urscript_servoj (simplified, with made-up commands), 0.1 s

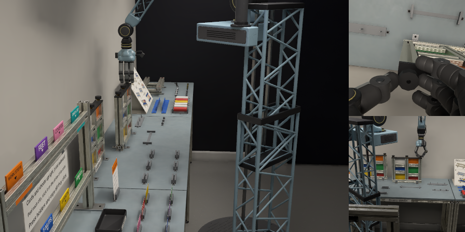R joints 1 65 24 89 -41 35 -93, 756 195 1106, 0 -1 -100, -74 67 0, 25, tips 0 -23 174, 30 21 176, 0 26 178, -30 20 176. Torso joints 925. Base. Camera -1246 1716 1621, 70 -66 -28, -69 -73 1
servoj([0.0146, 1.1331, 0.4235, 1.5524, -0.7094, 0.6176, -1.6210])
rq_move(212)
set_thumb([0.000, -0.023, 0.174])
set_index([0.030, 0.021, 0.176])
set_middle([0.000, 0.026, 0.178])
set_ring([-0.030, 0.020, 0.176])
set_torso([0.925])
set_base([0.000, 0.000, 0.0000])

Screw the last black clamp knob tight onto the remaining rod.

servoj([-0.0433, 1.1121, 0.3356, 1.5535, -0.5756, 0.5810, -1.2754])
rq_move(237)
set_thumb([0.000, -0.018, 0.173])
set_index([0.030, 0.020, 0.176])
set_middle([0.000, 0.017, 0.176])
set_base([0.000, 0.000, 0.0001])
